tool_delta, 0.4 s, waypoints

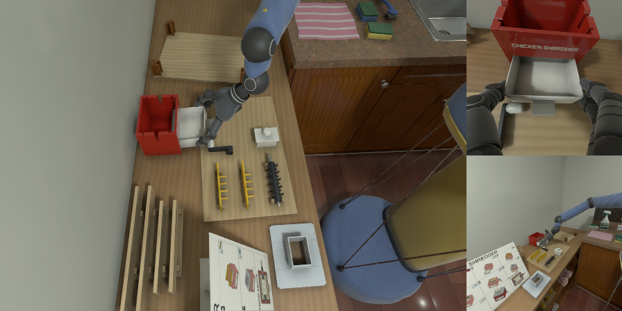R -95 775 584, -64 77 2, -3 -5 100, 130, tips 0 -77 177, 15 75 178, -15 75 178. Base. Camera 843, 2 86 51, 100 -2 0

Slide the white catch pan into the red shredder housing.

R516499528501514500485t500535501i500469502m500470502 B500500500
